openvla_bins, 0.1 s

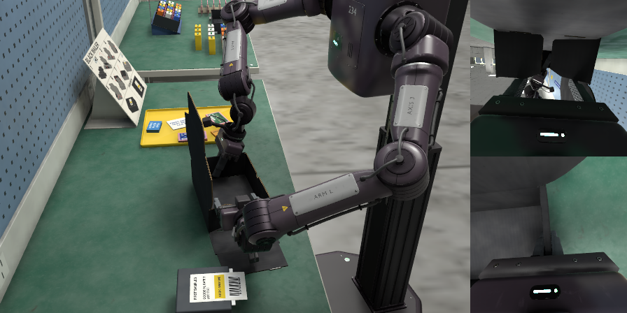R -57 45 1431, -39 83 39, -24 -50 83, 10. L 1 113 1212, -21 -28 94, -98 11 -18, 85. Base. Camera 806, -1 -86 -52

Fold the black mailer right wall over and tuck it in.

128 129 129 127 126 127 19 128 128 128 128 128 128 198 128 128 128
